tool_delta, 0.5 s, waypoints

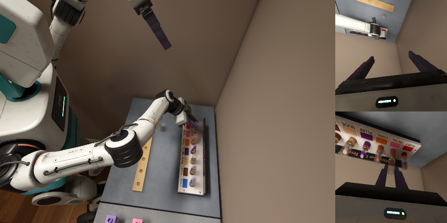R 180 736 495, 64 77 2, -4 0 100, 24. L -8 309 573, 48 87 14, -28 0 96, 128. Base. Camera 858, 4 79 62, 100 -5 0

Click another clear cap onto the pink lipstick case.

R523500529500500500476 L500500500
